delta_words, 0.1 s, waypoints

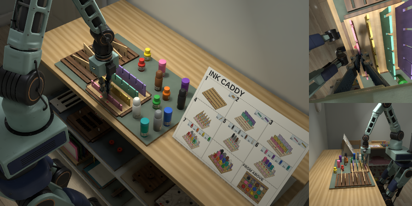R -139 1055 1085, 1 100 1, 73 -1 69, 4. Base. Camera 1910, 4 71 70, 100 -5 0

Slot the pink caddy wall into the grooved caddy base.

R near 1 tipaway 1 tipleft 1 open 10 B500500500
